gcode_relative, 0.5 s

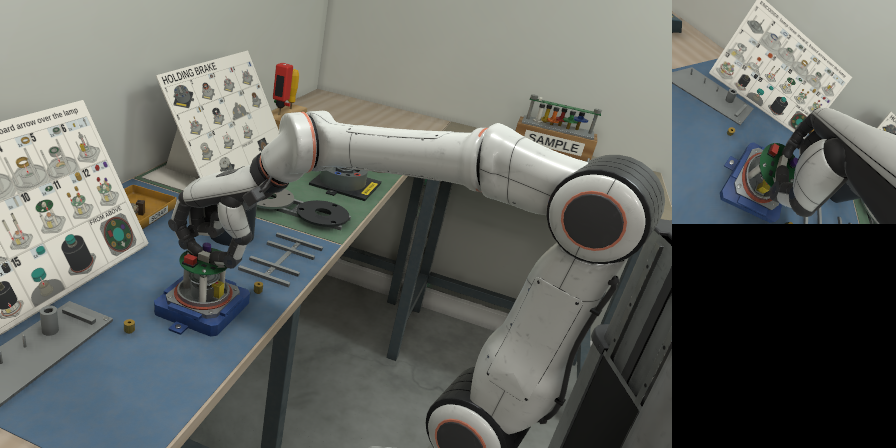R 484 -266 948, 6 -3 -100, 90 -43 7, 6, tips 24 47 154, 25 84 156, 9 64 89, -14 61 79, -31 60 72. Base. Camera 355 604 1489, -8 -89 -45, -99 2 14

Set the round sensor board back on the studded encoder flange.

G91 G1 X-0.8 Y-0.3 Z-5.9 A0.0 B0.0 C0.0 S0.0
M100 (thumb) 0.0 -1.9 0.5
M100 (index) 0.0 1.5 0.8
